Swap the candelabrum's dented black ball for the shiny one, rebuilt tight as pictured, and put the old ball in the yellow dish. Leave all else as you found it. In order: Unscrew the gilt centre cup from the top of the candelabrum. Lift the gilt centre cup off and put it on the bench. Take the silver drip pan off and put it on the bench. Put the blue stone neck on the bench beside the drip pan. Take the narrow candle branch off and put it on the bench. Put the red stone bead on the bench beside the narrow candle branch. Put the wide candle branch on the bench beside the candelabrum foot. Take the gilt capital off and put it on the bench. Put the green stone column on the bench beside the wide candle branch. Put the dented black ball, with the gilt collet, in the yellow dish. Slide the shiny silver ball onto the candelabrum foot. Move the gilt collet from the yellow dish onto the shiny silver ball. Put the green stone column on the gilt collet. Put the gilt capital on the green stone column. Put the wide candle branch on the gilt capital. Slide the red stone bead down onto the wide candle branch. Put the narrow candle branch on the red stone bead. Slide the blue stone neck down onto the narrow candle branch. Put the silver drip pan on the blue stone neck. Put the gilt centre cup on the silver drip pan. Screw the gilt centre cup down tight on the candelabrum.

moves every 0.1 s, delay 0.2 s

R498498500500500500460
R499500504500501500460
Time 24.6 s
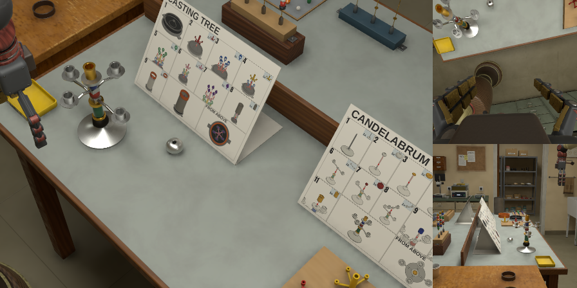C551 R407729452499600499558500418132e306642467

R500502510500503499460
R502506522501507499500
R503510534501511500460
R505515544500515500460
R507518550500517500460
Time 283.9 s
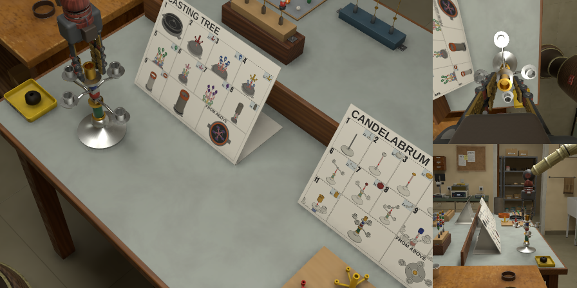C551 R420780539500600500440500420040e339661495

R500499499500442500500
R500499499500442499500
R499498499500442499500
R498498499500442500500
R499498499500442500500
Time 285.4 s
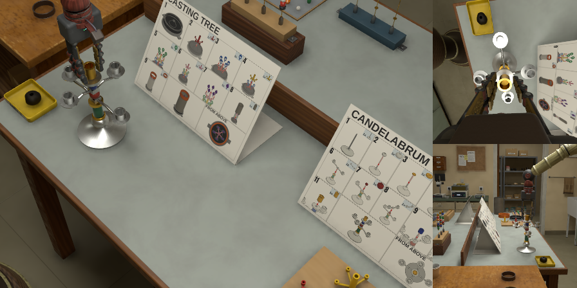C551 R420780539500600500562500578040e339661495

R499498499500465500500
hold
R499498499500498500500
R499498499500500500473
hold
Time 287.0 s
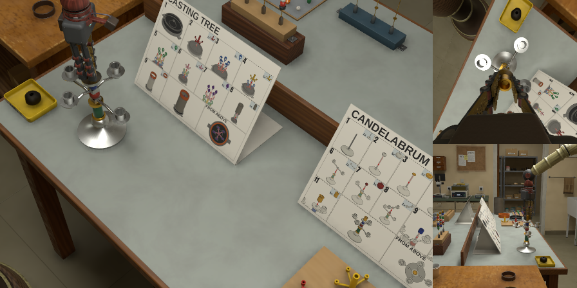C551 R420780539500600500535500593026e339661495

R499499499500558501500
R499499498500558501500
R499499498500558501500
R499499498500558501500
R499499499500558501500
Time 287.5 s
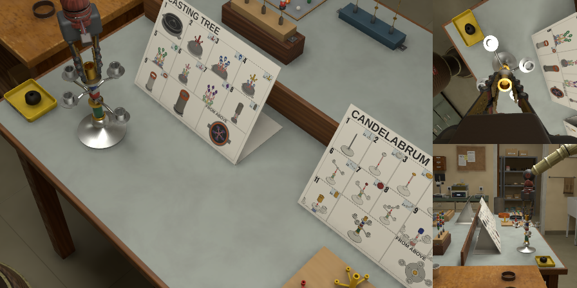C551 R420780539500600500598500518026e339661495

R499499499500558501500
R499499499500558501500
R498499499501558501500
R498499499501558501500
R498499499501558501500
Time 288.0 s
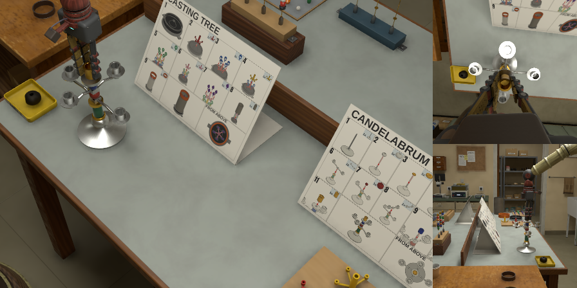C551 R421780539500600499565499424026e339661495

R498499499501558501500
R498499499501559501500
R499499499501559501500
R499499499501558501500
R499499499501558501500
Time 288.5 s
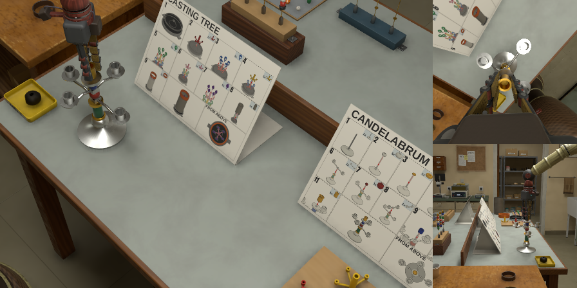C551 R420780539500600499467499406026e339661495

R499499500500558500500
R499499500500558500500
R499499500500558500500
R499499500500558500500
R499499499500558501500
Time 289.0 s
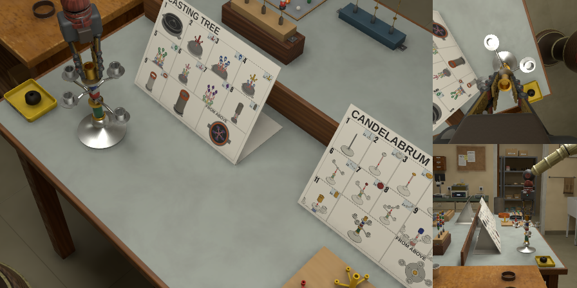C551 R420780539500600500402500481026e339661495

R499499499500558501500
R499499499500554501500
R499499499501535501500
R499499499501514500500
hold
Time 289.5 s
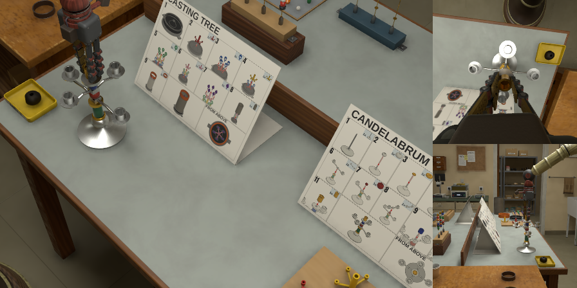C551 R420780539500600500430500571026e339661495

hold
R500499499500500500513
hold
hold
hold
hold
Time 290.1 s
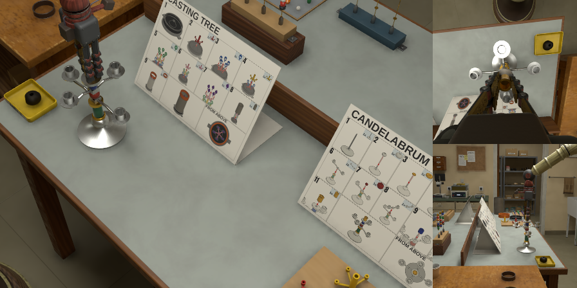C551 R420780539500600500434500575029e339661495

hold
R498498499500496500500
R499498499500477500500
R499498499500456500500
R500498499500444500500
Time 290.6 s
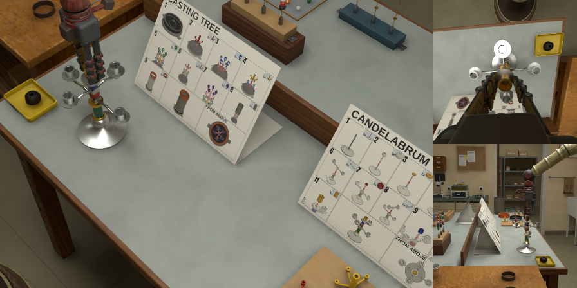C551 R420780539500600500425500566039e339661495

R499498499500442500500
R499498499500442500500
R499499499501442500500
R499499499501442500500
R499499499500442499500
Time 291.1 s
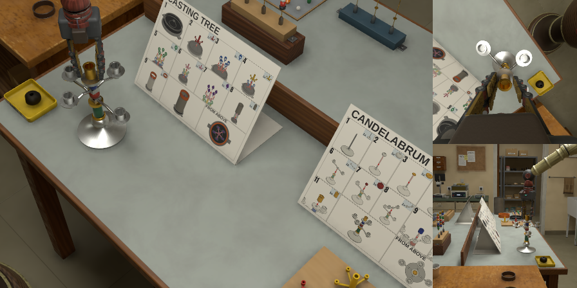C551 R420780539500600500404500470039e339661495

R499498499500442499500
R499498499500442499500
R500498499500442500500
R499499499500442500500
R499499499500442500500
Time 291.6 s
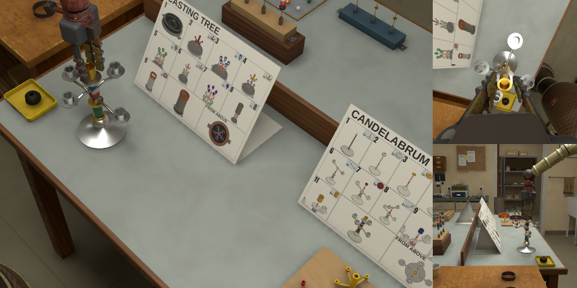C551 R420780539500600500477500403039e339661495

R499498499500442499500
R499498499500442499500
R499498499500442500500
R499499499500442500500
R500499500500443499500
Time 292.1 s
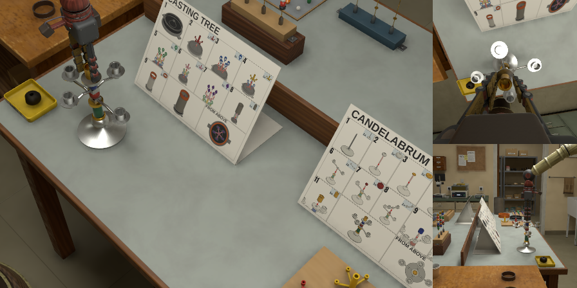C551 R420780539500600500573500431039e339661495

R499499499500442499500
R499498499500442500500
R499498499500442500500
R500498499500442500500
R499499499501442499500
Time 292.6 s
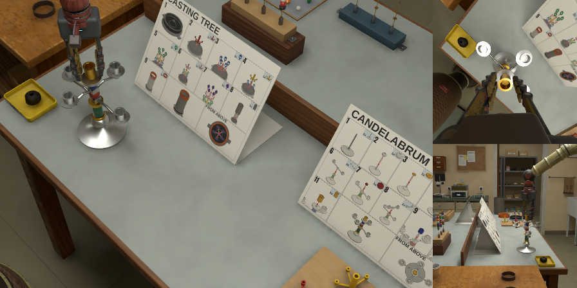C551 R420780539500600500596500528039e339661495

R499499499501442499500
R499498499500442499500
R500498499500446499500
R500498499500465500500
R499499499
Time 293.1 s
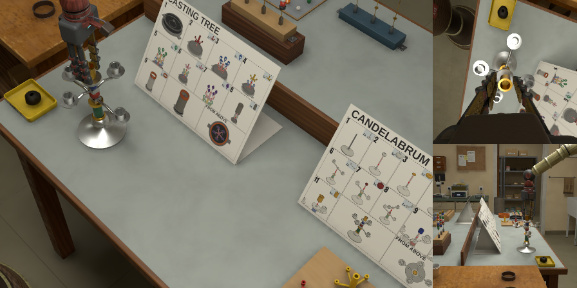C551 R420780539500600500526500596039e339661495

hold
R499499499500500500473
R499498499
hold
hold
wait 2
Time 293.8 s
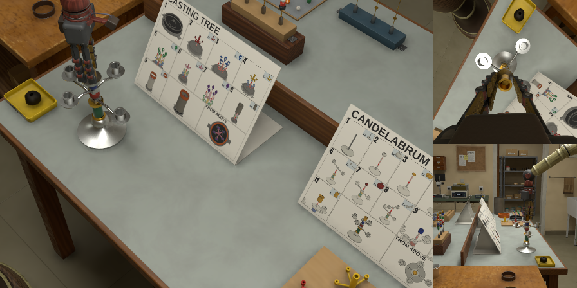C551 R420780539500600500514500599039e339661495

hold
hold
hold
hold
R499498499500504500500
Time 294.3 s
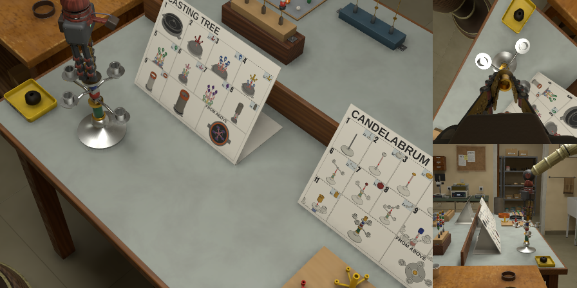C551 R420780539500600500514500599026e339661495

R499498499500523500500
R499498499500544500500
R499498499500556500500
R499498499500558501500
R499498498500558501500
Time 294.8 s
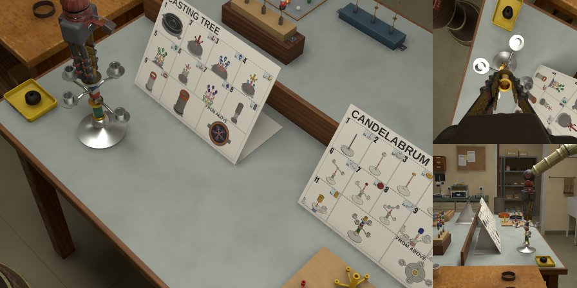C551 R420780539500600500553500585026e339661495

R499498498500558501500
R499499498500558501500
R499499498500558501500
R499499499500558501500
R498498499500558501500
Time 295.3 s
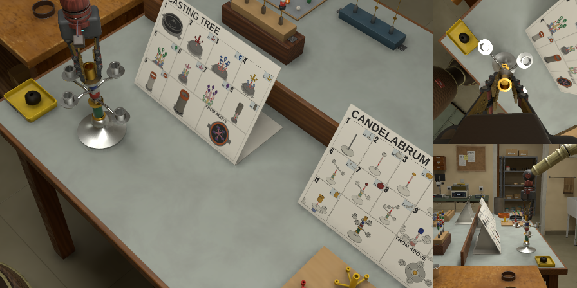C551 R420780539501600500600499497026e339661495

R498498499500558501500
R498499499500558501500
R498499499501558501500
R498499499501558501500
R498498499501558501500
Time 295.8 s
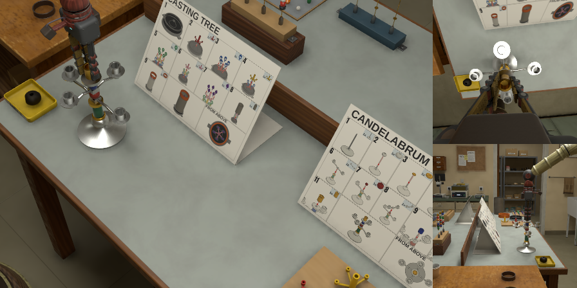C551 R421780539501600499548499412026e339661495

R498498499501558501500
R498498499501559501500
R498498499501559501500
R498498500501558501500
R499498500500558501500
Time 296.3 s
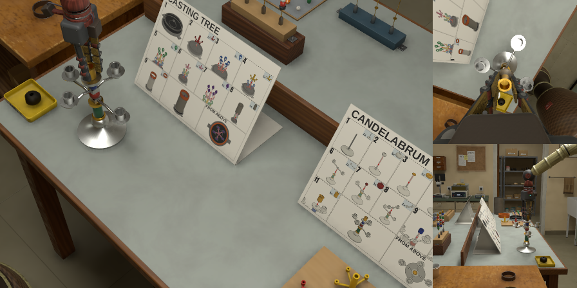C551 R420780539500600500448500415026e339661495

R499498500500558501500
R499498500500558500500
R499498500500558500500
R499498500500558501500
R499499500500558501500
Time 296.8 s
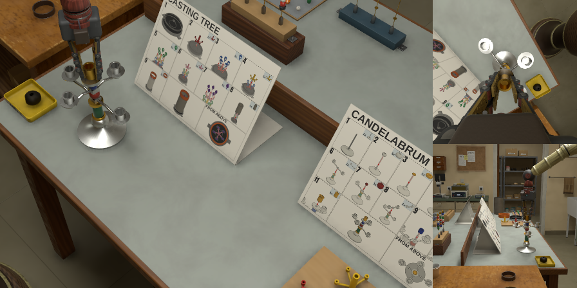C551 R420780539500600500400500501026e339661495

R499499499500554501500
R499499499500535500500
R499498499501514500500
hold
hold
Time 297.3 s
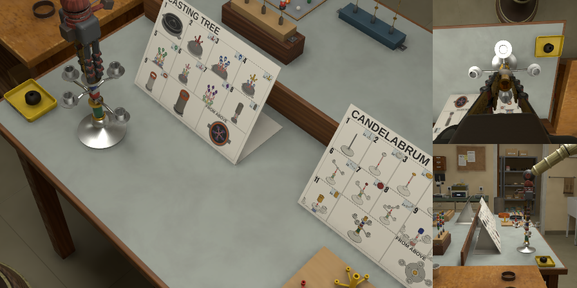C551 R420780539500600500433500574026e339661495

R499498499500500500514
hold
hold
hold
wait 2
R500499499
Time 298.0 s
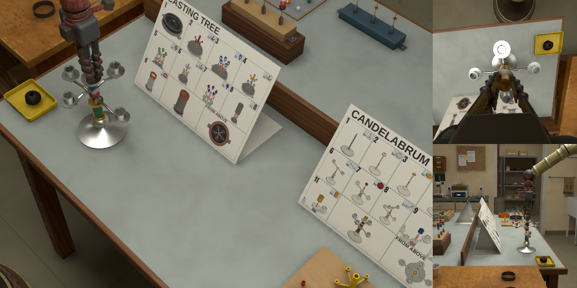C551 R420780539500600500434500575031e339661495

hold
R500499499500496500500
R499498499500478500500
R499498499500458500500
R499498499500448500500
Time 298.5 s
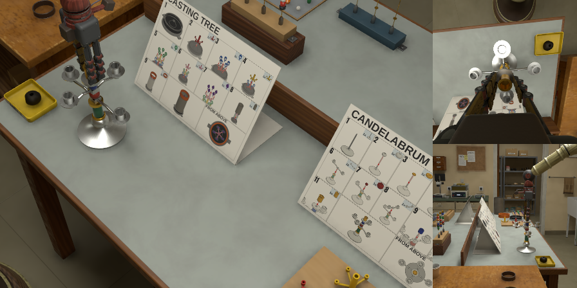C551 R420780539500600500430500571040e339661495

R499499499500446500500
R499499499500445500500
R499498499501445500500
R499498499501445499500
R499498499500445499500
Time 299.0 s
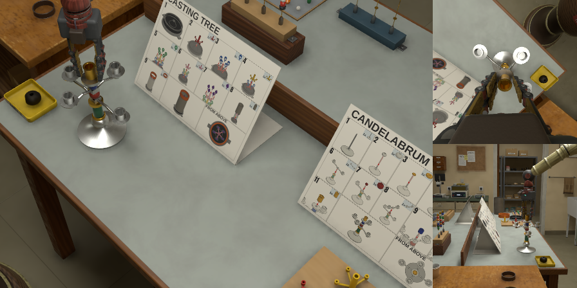C551 R420780539500600500401499486040e339661495

R499499499500445499500
R500499500500445500500
R499499499500446500500
R499498499500446500500
R499498499500445499500
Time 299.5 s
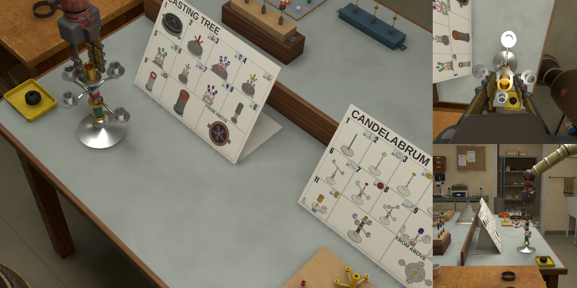C551 R420780539500600500457500410040e339661495

R499498499500445499500
R499498499500445500500
R500498499500445500500
R500499499500445500500
R499499499500446499500
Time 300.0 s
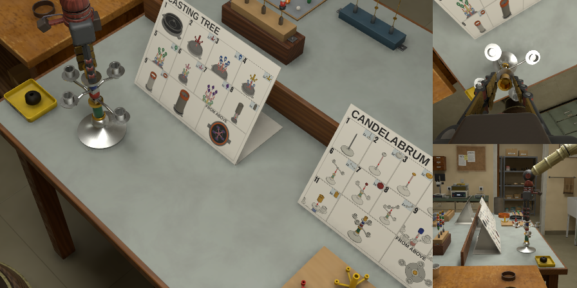C551 R420780539500600500551500414040e339661495

R499499499500446499500
R499498499500445499500
R499498499500445500500
R499498499500445500500
R500499499500445500500
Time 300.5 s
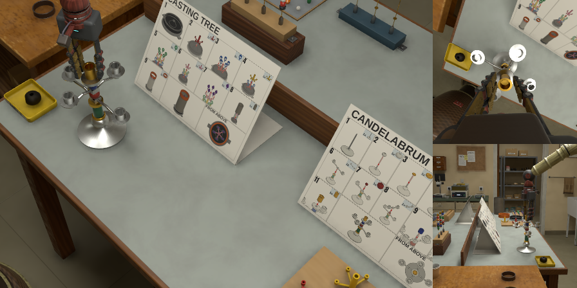C551 R420780539500600500600500495040e339661495

R499499499500449499500
R499498499501467499500
hold
R499498499500498500500
R500499499500500500472
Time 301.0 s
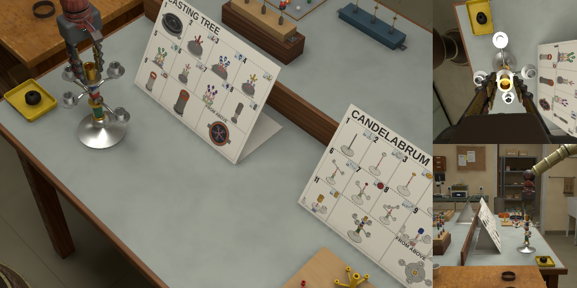C551 R420780539500600500574499567040e339661495

hold
hold
hold
hold
hold
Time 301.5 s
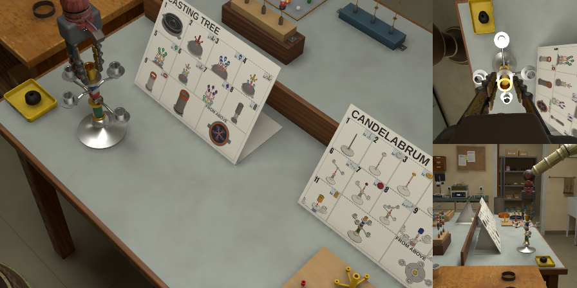C551 R420780539500600500574499567034e339661495

hold
hold
R499499499500504500500
R499499499500522501500
R499499499500542501500
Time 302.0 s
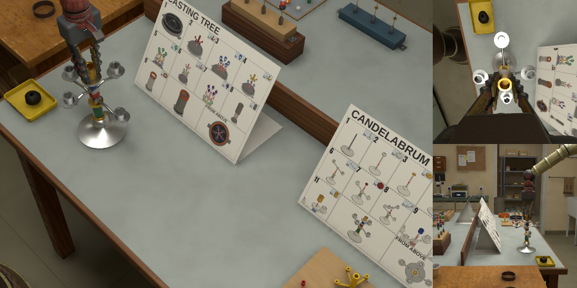C551 R420780539500600500574499567026e339661495

R499499499500553501500
R498499499500555501500
R498499499500555501500
R499499499500555501500
R499499499500555501500
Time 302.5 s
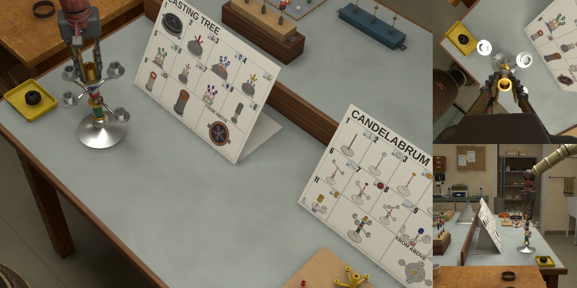C551 R420780539501600500600499495026e339661495

R499499499500555501500
R499499499501554501500
R499499499501554501500
R499499499501555501500
R499499499501555501500
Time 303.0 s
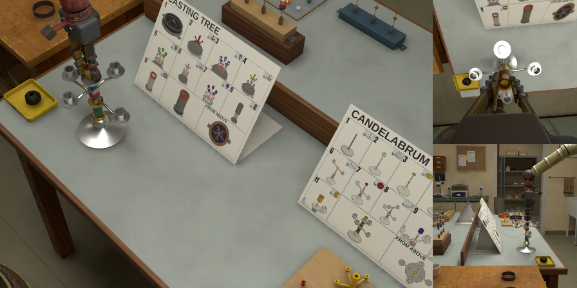C551 R420780539501600499551499414026e339661495

R499499499501555501500
R499499499501555501500
R499499499500555500500
R499499499500555500500
R499499499500555500500
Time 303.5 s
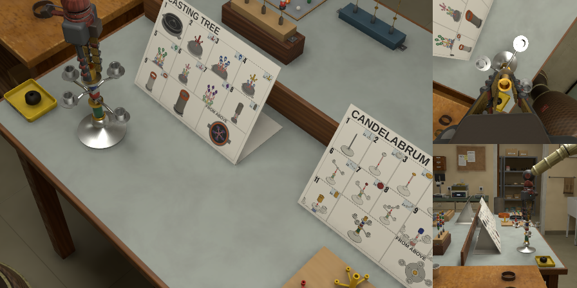C551 R420780539499600500457500410026e339661495

R499499499500555500500
R499499499500555500500
R499499499500555501500
R499499499500555501500
R499499499500556501500
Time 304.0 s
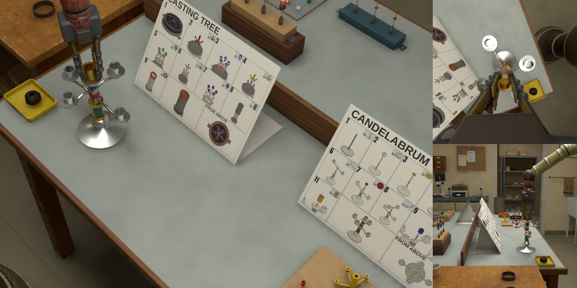C551 R420780539500600500401500486026e339661495

R499499499500556500500
R499499499500552500500
R499499499500533500500
R499498499500514500500
hold
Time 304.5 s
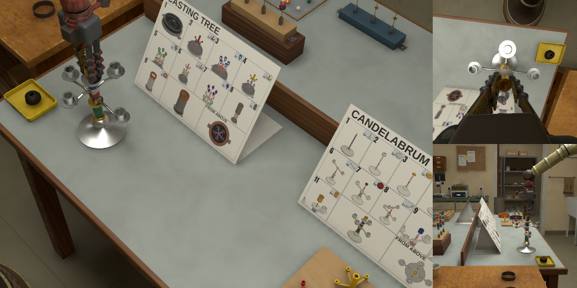C551 R420780539500600500430500571026e339661495

hold
R499498499500500500514
hold
hold
hold
hold
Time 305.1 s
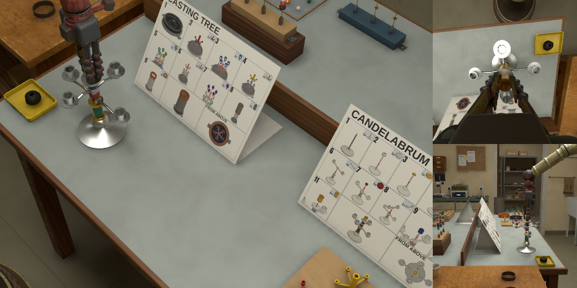C551 R420780539500600500434500575027e339661495

hold
R500499499500496500500
R500499499500477500500
R499499499500460500500
R499498499500468500500
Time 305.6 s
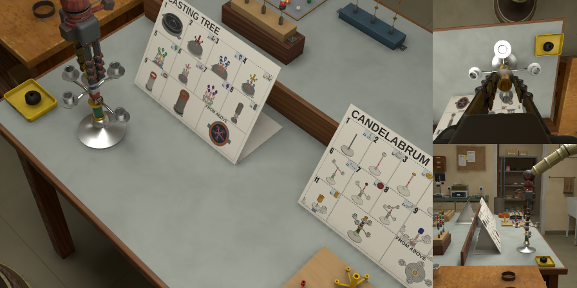C551 R420780539500600500425500566040e339661495

hold
R499498499501498500500
R499498499501500500473
hold
hold
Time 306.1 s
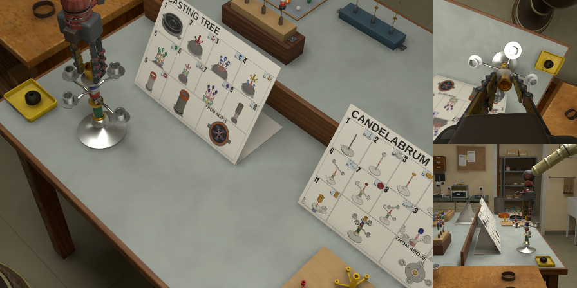C551 R420780539500600500409499542040e339661495

hold
hold
hold
hold
hold
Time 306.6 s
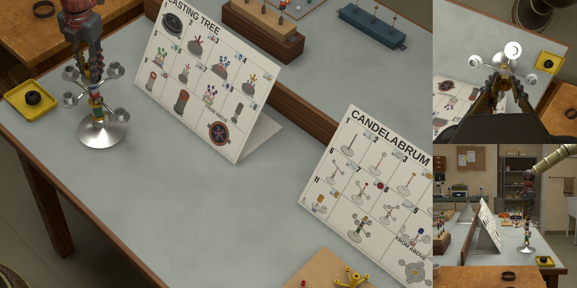C551 R420780539500600500409499542026e339661495

R499499499500504500500
R499499499500523500500
R499499499500541500500
R499499499500533500500
R499499499500514500500
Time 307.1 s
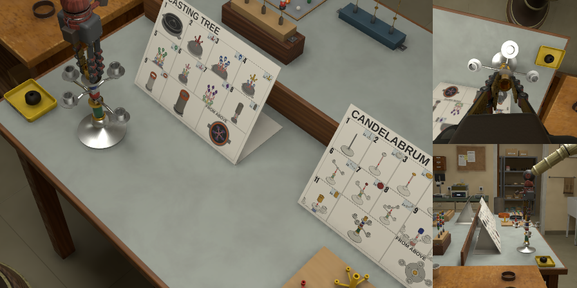C551 R420780539500600501425500566026e339661495

hold
hold
hold
hold
hold
hold
hold
R499499499500501500530
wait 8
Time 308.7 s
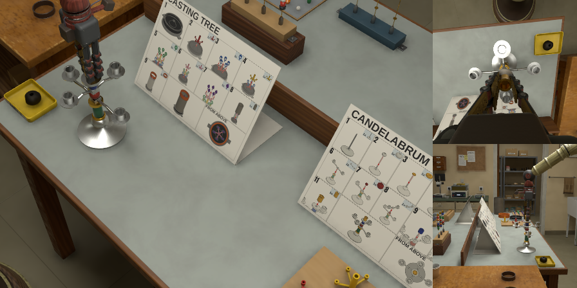C551 R420780539500600501434500575026e339661495

R500498499500500500500
hold
hold
hold
hold
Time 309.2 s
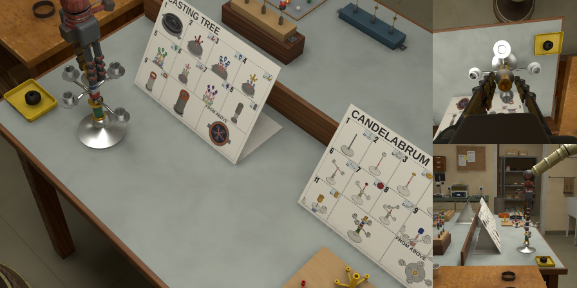C551 R420780539500600500434500575056e339661495

hold
R499493500
R499486500
R499472499
R498461498
R490455494
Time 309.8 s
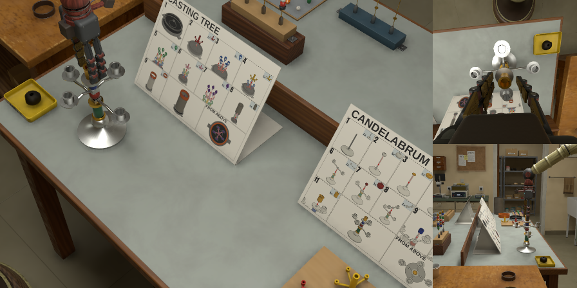C551 R420775539500600500434500575056e337659494

R479456489
R465468482
R456481477
R452491474
R454493475
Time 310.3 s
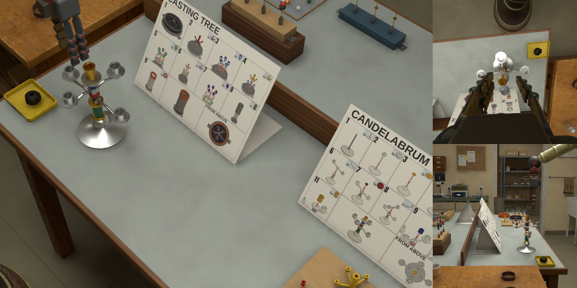C551 R408758532501600501434500575056e321650486

R460495478
R467496482
R476497487
R485498491
R493498495
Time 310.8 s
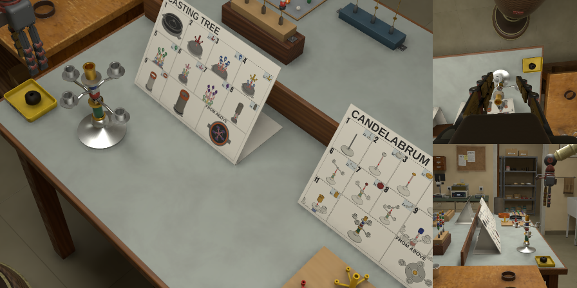C551 R389755522501600501434500575056e303646477

hold
hold
R499499499
hold
hold
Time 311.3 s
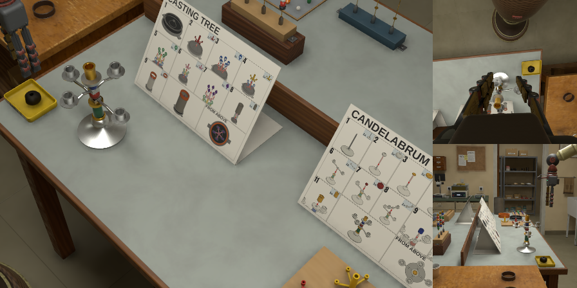C551 R387755521500600500434500575056e302646476

hold
hold
hold
hold
hold
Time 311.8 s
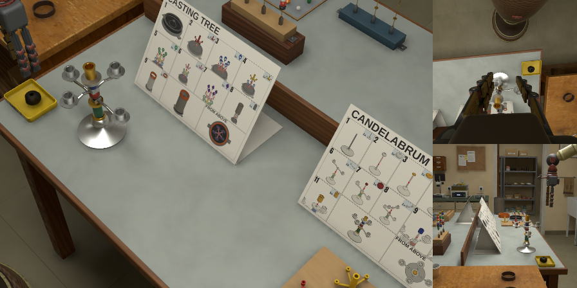C551 R387755521500600500434500575056e302646476

hold
hold
hold
hold
hold
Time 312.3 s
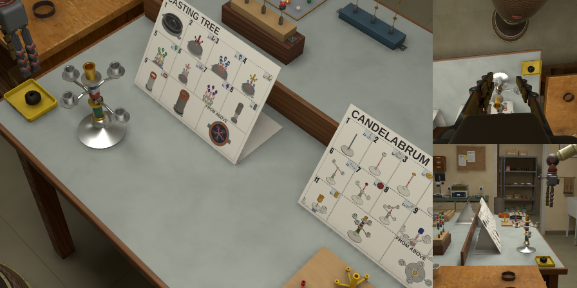C551 R387755521500600500434500575056e302646476

done
